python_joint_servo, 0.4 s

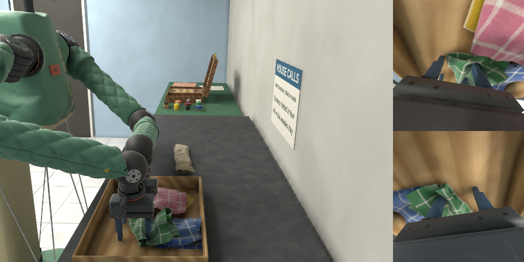R joints 53 89 -77 110 86 -65 -71, 557 -621 873, 0 10 -99, -100 -3 0, 65. L joints 53 -18 -79 74 51 -77 -3, 553 -539 874, 1 -38 -93, 100 3 0, 65. Torso joints 756. Base. Camera 720 -1458 1431, 0 96 -29, 100 0 2
right.servo_j([0.918, 1.549, -1.339, 1.922, 1.500, -1.142, -1.236])
right.gripper.move(0.065)
left.servo_j([0.931, -0.318, -1.378, 1.299, 0.884, -1.352, -0.049])
left.gripper.move(0.065)
torso.move(0.756)
base.move(0.000, 0.000, 0.000)

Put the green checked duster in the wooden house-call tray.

right.servo_j([0.919, 1.547, -1.337, 1.920, 1.508, -1.157, -1.237])
right.gripper.move(0.064)
left.servo_j([0.931, -0.322, -1.377, 1.295, 0.890, -1.359, -0.049])
left.gripper.move(0.064)
